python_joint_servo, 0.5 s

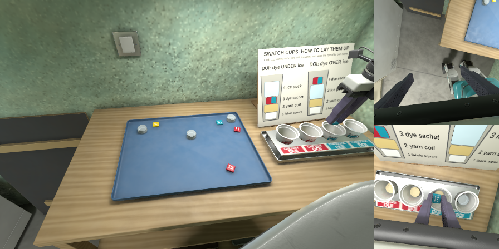R joints 73 102 -74 77 94 -85 -4, 291 -700 103, 8 -3 -100, -36 -93 0, 23. L joints -8 140 42 92 -36 107 -146, 341 278 426, 0 0 -100, 0 -100 0, 128. Torso joints 376. Base. Head -28 43. Camera 143 -39 491, 65 -34 -68, -47 -88 0
right.servo_j([1.268, 1.783, -1.289, 1.338, 1.643, -1.487, -0.063])
right.gripper.move(0.023)
left.servo_j([-0.148, 2.450, 0.736, 1.607, -0.632, 1.860, -2.541])
left.gripper.move(0.128)
torso.move(0.376)
base.move(0.000, 0.000, 0.000)
head.move(-0.489, 0.751)

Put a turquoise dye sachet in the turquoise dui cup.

right.servo_j([1.259, 1.800, -1.308, 1.336, 1.650, -1.464, -0.080])
right.gripper.move(0.020)
head.move(-0.488, 0.751)
